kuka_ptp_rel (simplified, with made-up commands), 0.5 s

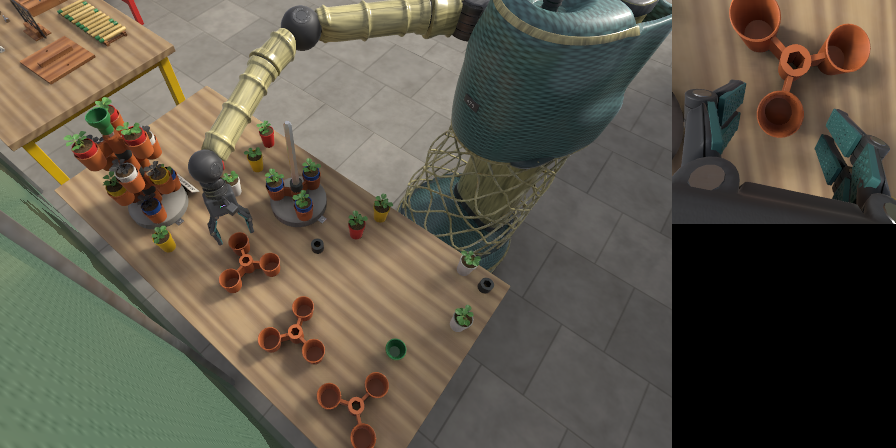R joints 94 20 68 59 121 63 -58, 969 -37 109, 1 34 -94, 100 -3 0, 84. Torso joints 580. Base. Camera 958 610 1129, -23 -45 -86, -89 46 0

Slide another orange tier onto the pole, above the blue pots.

PTP_REL {A1 -1.77, A2 -0.32, A3 0.05, A4 -0.49, A5 -0.49, A6 -1.66, A7 -0.52}
